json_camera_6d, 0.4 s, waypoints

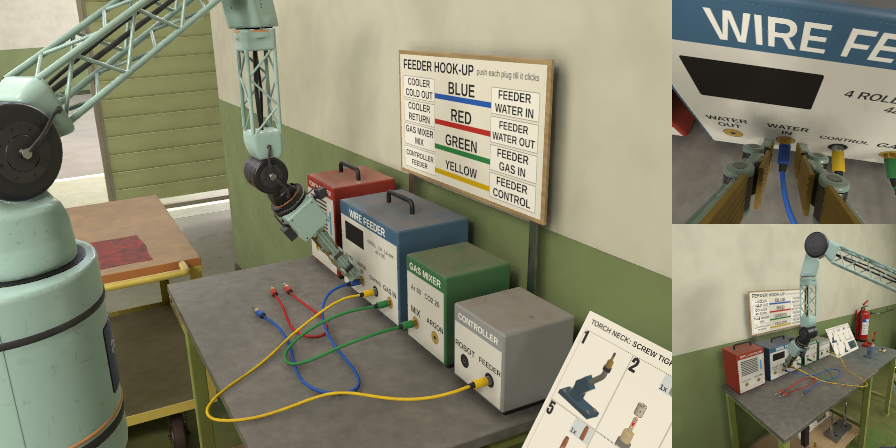R 29 113 1672, 56 68 47, 40 27 -88, 28. Camera 726, -5 -95 -31
{"arm": {"position": [0.029, 0.113, 1.672], "rotation": [0.723, -0.680, 0.122, 0.400, 0.268, -0.876], "gripper": 0.028}}

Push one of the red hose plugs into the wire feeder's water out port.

{"arm": {"position": [-0.019, 0.084, 1.665], "rotation": [0.601, -0.737, 0.311, 0.635, 0.204, -0.745], "gripper": 0.028}}
